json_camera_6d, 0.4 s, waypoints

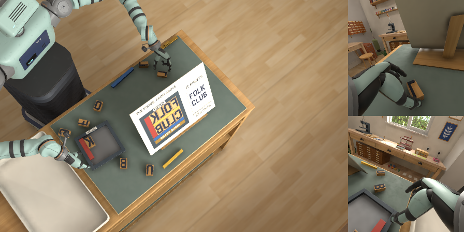R -398 196 1671, 31 5 95, 61 76 -24, 42, tips 13 2 105, 13 76 105, 5 36 62. L -60 -245 1950, -13 82 56, -99 -15 -1, 43, tips 13 -1 104, 13 -76 105, 5 -36 62. Base. Camera 1814, 6 -34 -94
{"right": {"position": [-0.398, 0.196, 1.671], "rotation": [0.732, -0.651, -0.201, 0.608, 0.757, -0.239], "gripper": 0.042, "thumb": [0.013, 0.002, 0.105], "index": [0.013, 0.076, 0.105], "middle": [0.005, 0.036, 0.062]}, "left": {"position": [-0.060, -0.245, 1.950], "rotation": [-0.075, 0.557, -0.827, -0.989, -0.146, -0.008], "gripper": 0.043, "thumb": [0.013, -0.001, 0.104], "index": [0.013, -0.076, 0.105], "middle": [0.005, -0.036, 0.062]}, "base": [0.000, 0.000, 0.000]}

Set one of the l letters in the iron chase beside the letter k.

{"right": {"position": [-0.397, 0.197, 1.672], "rotation": [0.732, -0.651, -0.201, 0.608, 0.757, -0.238], "gripper": 0.041, "thumb": [0.013, 0.002, 0.105], "index": [0.012, 0.076, 0.105], "middle": [0.005, 0.036, 0.062]}, "left": {"position": [-0.061, -0.226, 1.968], "rotation": [-0.082, 0.556, -0.827, -0.988, -0.154, -0.006], "gripper": 0.040, "thumb": [0.013, -0.004, 0.104], "index": [0.013, -0.073, 0.105], "middle": [0.005, -0.036, 0.062]}, "base": [0.000, 0.000, 0.000]}
